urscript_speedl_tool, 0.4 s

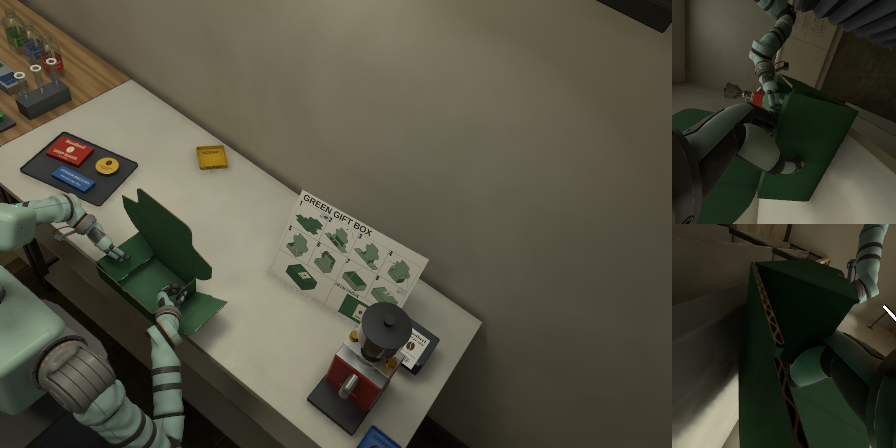R -175 1401 814, 53 43 73, -81 0 58, 0, tips 12 35 104, 17 44 104, 4 44 106. L -370 1397 917, 52 85 13, -67 31 68, 36, tips 13 -16 105, 18 -66 106, 3 -63 105. Base. Camera 2316, 15 77 62, 98 -19 0

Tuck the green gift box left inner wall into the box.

speedl(in_tool([0.000, 0.000, 0.000, 0.00, 0.00, 0.00]), a=5) # right
rq_move(255) # right
set_thumb([0.000, 0.000, 0.000]) # right
set_index([0.000, 0.000, 0.000]) # right
set_middle([0.000, 0.000, 0.000]) # right
speedl(in_tool([-0.003, 0.015, 0.020, -0.31, 0.00, 0.01]), a=5) # left
rq_move(164) # left
set_thumb([0.000, -0.010, 0.000]) # left
set_index([0.000, -0.004, 0.000]) # left
set_middle([0.000, 0.007, 0.000]) # left
set_base([0.000, 0.000, 0.000])
